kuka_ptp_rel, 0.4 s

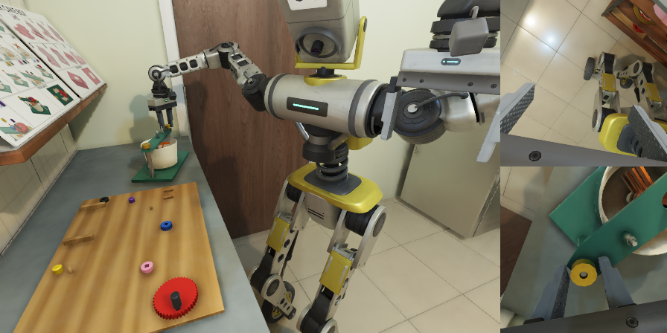R joints 47 121 -65 88 -68 77 -139, 193 -645 142, 1 0 -100, 95 32 1, 36. L joints 28 120 18 134 -36 101 -134, 195 281 309, 0 0 -100, 0 -100 0, 110. Torso joints 390. Base. Camera 613 359 441, -59 -67 -44, -74 67 -3

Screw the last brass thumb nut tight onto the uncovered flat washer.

R: PTP_REL {A1 0.61, A2 -0.11, A3 -0.15, A4 0.04, A5 -0.40, A6 0.31, A7 5.94}
R: GRIP(0.0)
